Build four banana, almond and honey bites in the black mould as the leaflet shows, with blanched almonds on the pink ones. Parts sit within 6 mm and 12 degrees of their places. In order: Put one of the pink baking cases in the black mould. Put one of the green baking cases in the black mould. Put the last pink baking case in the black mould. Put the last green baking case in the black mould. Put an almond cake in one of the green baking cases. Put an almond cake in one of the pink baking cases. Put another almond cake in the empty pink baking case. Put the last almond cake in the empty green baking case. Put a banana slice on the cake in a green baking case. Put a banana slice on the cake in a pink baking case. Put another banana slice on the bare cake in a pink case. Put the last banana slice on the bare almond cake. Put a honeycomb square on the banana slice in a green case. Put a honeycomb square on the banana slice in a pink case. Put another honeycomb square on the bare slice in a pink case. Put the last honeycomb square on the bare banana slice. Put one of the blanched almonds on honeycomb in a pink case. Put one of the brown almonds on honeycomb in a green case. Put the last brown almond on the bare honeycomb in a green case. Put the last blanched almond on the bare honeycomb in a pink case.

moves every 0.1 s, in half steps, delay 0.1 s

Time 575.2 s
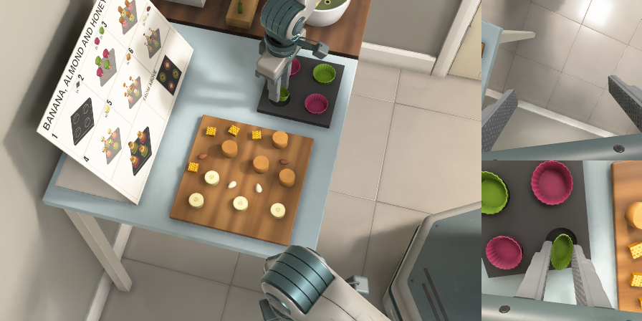C563 R518819453499600500447500415028e578733511 L516765308500600500527500404128e586711260

hold
hold
hold
R501506499
R501512499
R501518499
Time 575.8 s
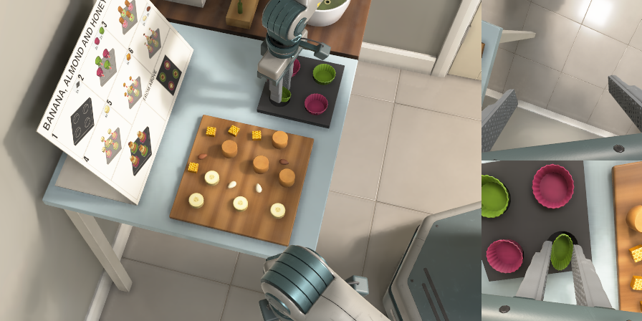C563 R519820453500600500447500415028e578733511 L516766308500600500527500404128e585711260

R501516499
R501512499
hold
R504502498
R504500498500500500536
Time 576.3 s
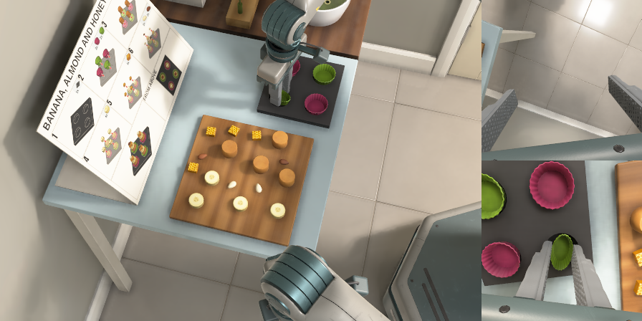C563 R518823453500600500447500415028e578734511 L516766308500600500527500404128e586711260

hold
hold
hold
hold
hold
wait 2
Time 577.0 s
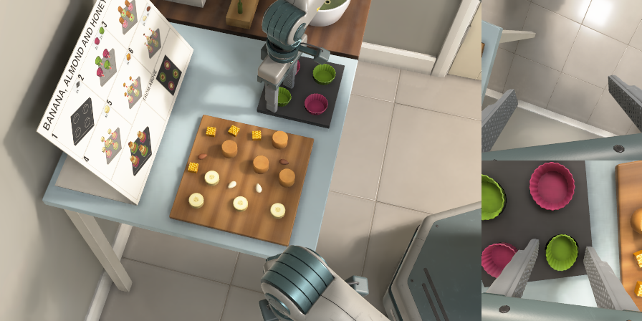C563 R519823453500600500447500415064e578735511 L516766308500600500527500404128e586711260

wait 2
R501480499
R501464499
R501446493
R501438482
R500442456
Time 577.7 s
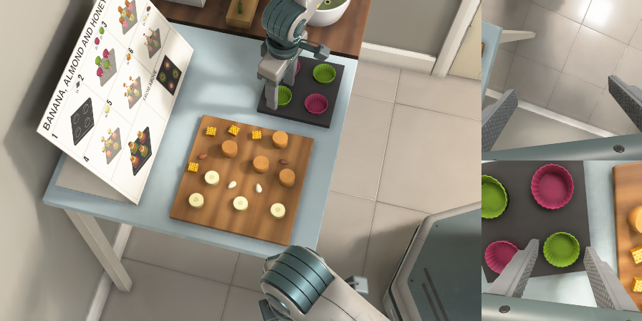C563 R519819453500600500447500415064e578734511 L516766308500600500527500404128e586711260

R501454429500500500479
R500472404e440472444
R499488390
R499498390
R501502397
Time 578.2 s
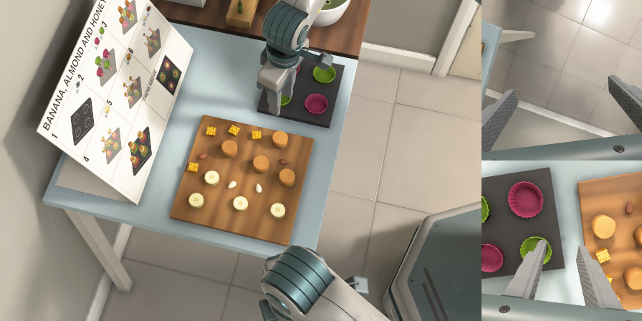C563 R518811439500600500447500415043e571729504 L516766308500600500527500404128e586711260

R500504424
R501504449
R502500474
R502498489
hold
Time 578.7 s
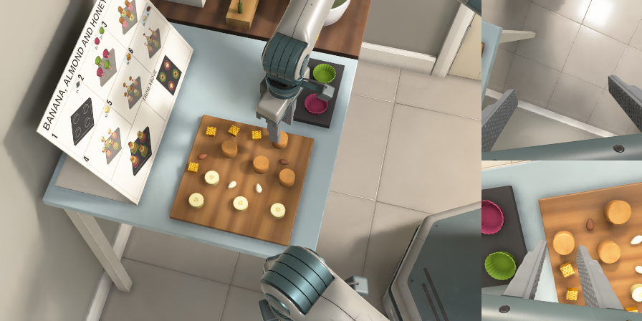C563 R518812424500600500447500415043e562727495 L516766308500600500527500404128e586711260

hold
R501510499e493498493
R501524499
R501534499
R503536500
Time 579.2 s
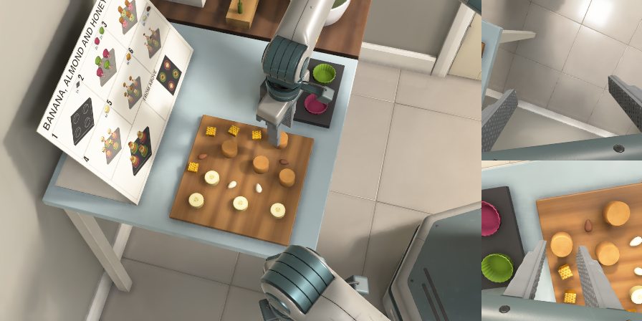C563 R518814423500600500447500415043e562727495 L516765308500600500527500404128e586711260

R501526499
R503518500
R501508499
hold
hold
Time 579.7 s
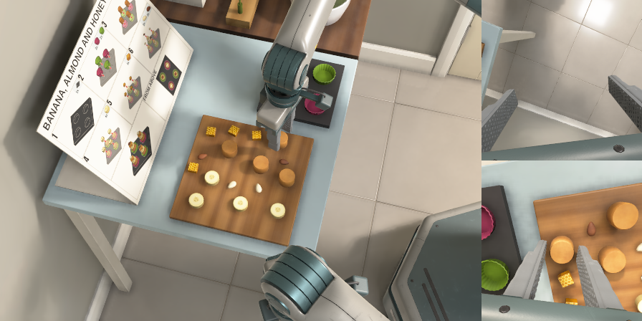C563 R518819423500600500447500415043e561729494 L516766308500600500527500404128e585711260

R501498499500500500497
R503498500500500500496
hold
R503498500500500500497
hold
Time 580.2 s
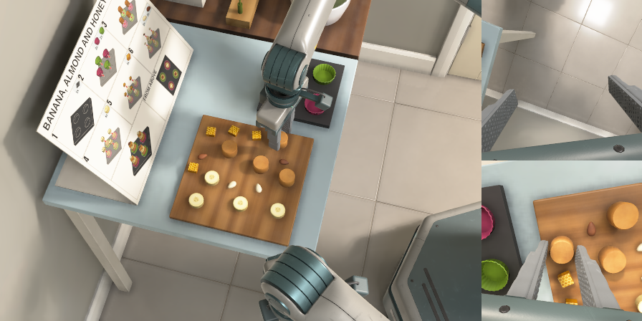C563 R518820424500600500447500415036e561730494 L516766308500600500527500404128e585711260

R503496497500500500497
hold
hold
R501498499501500501497
hold
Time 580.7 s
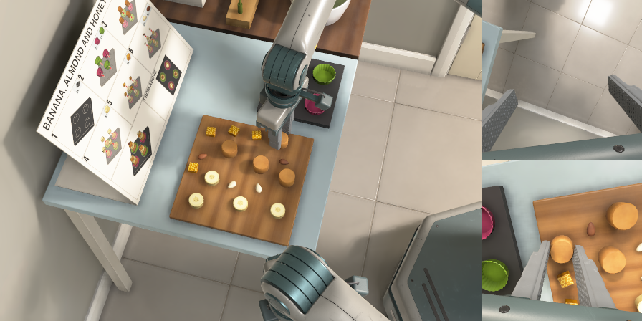C563 R518819423500600500447500415032e561729494 L516766308500600500527500404128e585711260

R503498500
R503498500500500500497
hold
hold
hold
hold
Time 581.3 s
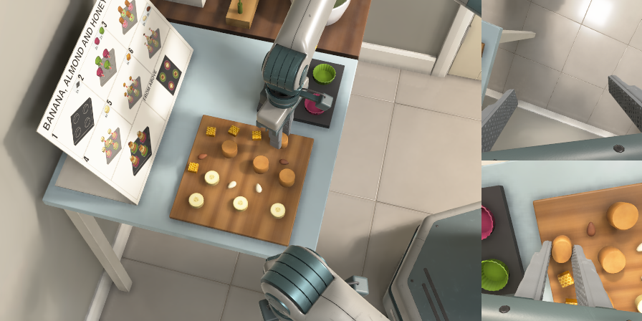C563 R518819423500600500447500415029e561729494 L516766308500600500527500404128e585711260

hold
R503500500
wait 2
R503482503
R507466507
R519444529
R539434555
R561436593
R579448621e609506600
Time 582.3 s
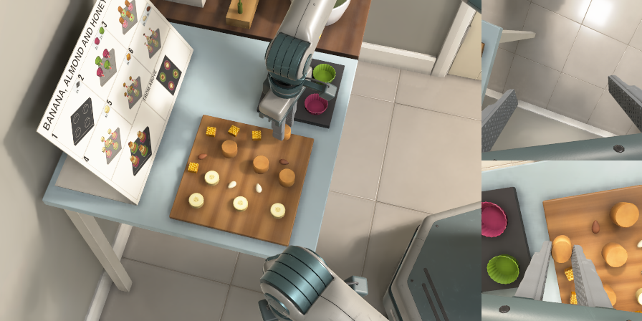C563 R520813427500600500447500415029e565728498 L516766308500600500527500404128e585711260

R588480640
R592510644
R589536639
R582548626
R563546594
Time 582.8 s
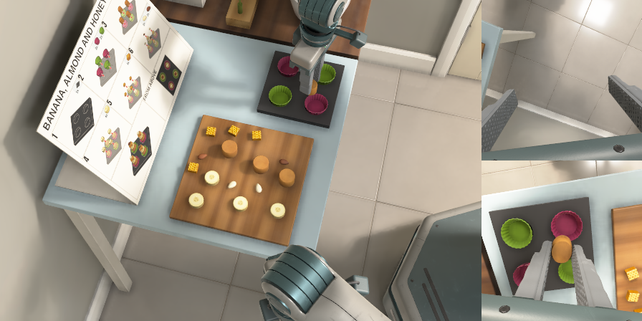C563 R536809454499600499447499415029e591734520 L516765308500600500527500404128e585711260

R542536561
R521520530
hold
hold
hold
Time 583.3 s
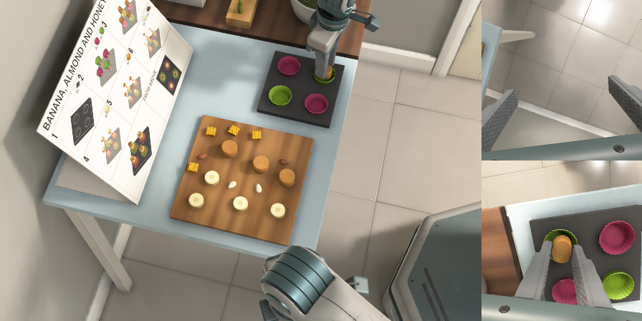C563 R544816467500600500447500415029e605741527 L516766308500600500527500404128e585711260

hold
hold
R501506499
R501512499
R501518499
R501516499
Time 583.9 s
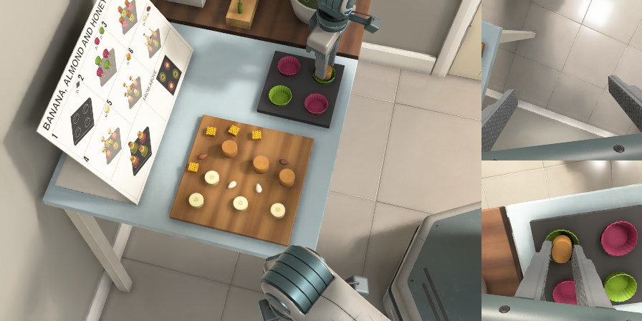C563 R544818467500600500447500415029e605741527 L516766308500600500527500404128e585711260

R501512499
hold
R503502500
R503500500500500500514
hold
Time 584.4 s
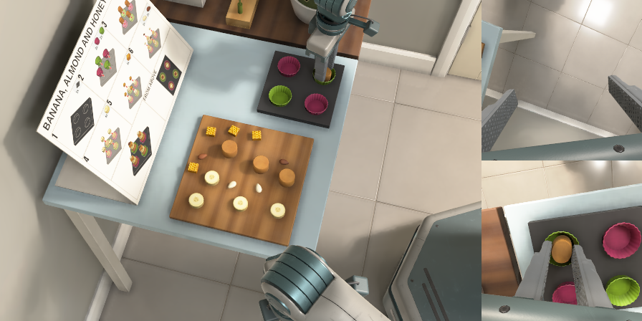C563 R544820467500600500447500415029e605741526 L516766308500600500527500404128e585711260

hold
hold
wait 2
R501482499
R501466499
R500450497
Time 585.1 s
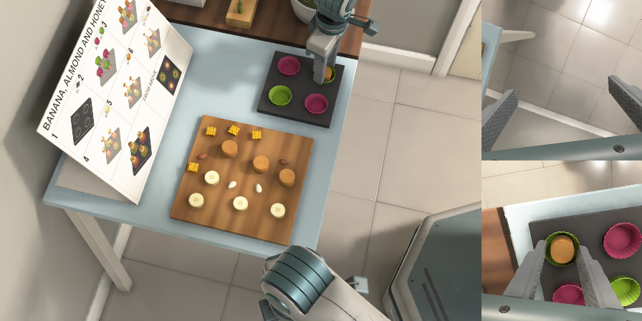C563 R544819467500600500447500415043e605741526 L516766308500600500527500404128e585711260

R500446492
R488454475
R473466453
R452480422e407462456
R436490396e378448435
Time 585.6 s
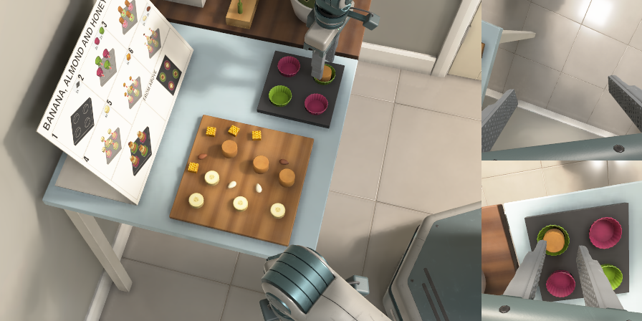C563 R542811463500600500447500415043e602739525 L516765308500600500527500404128e585711260

R425494378
R421496371
R421496368
R419498367
R419500367
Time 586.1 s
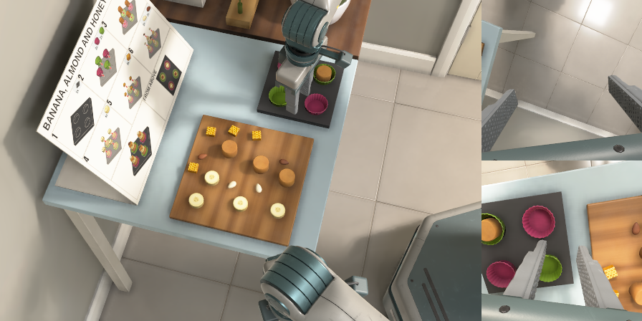C563 R526810439501600501447501415043e577729510 L516766308500600500527500404128e585711260

R419504367e393480380
R424506374e404486380
R430506385e419494388
R449506414e442496413
R467504444e464504445
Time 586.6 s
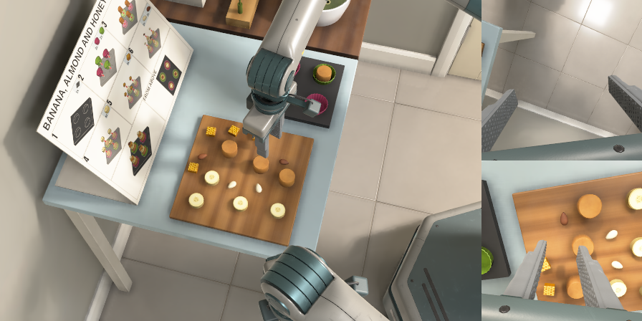C563 R510812413501600500447501415043e555725486 L516766308500600500527500404128e585711260

R485502472e481502468
hold
hold
hold
hold
R503510500
